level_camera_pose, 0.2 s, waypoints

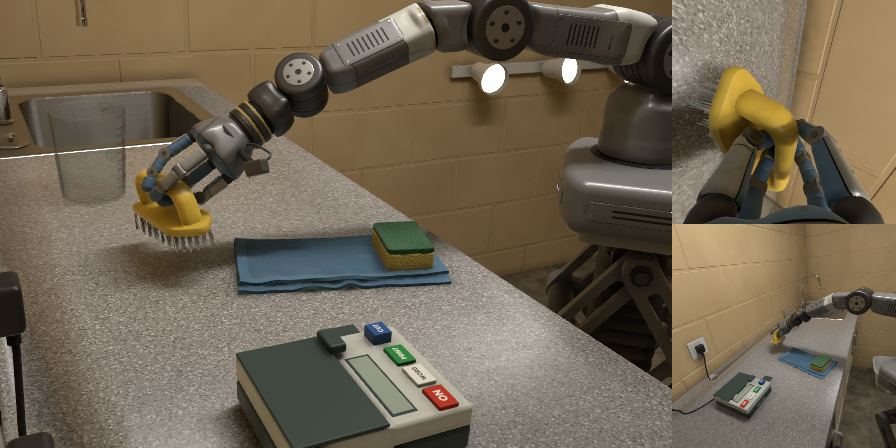R -208 320 867, -75 55 -38, -66 -66 35, 11, tips 0 -7 124, 14 0 127, 0 18 128, -8 0 124. Camera 428, 1 38 93, 100 -4 0
R448580467425555462434434535011t500500500i500500500m500500500r500500500

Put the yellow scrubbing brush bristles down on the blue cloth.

R453574467434560455427436523009t500501499i497500499r507500496
